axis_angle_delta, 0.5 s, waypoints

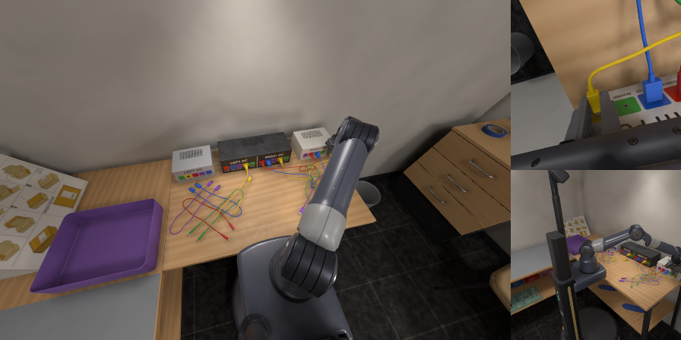R 584 -418 52, 16 1 -99, -2 100 0, 14. Base. Head -12 53. Camera 13 137 770, 59 -12 -80, -20 -98 0

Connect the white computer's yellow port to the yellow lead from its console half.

position: 0.7 0.0 0.0; rotation: 0.06 -0.99 0.12 0.3; gripper: 0.0
base: 0.0 0.0 0.0
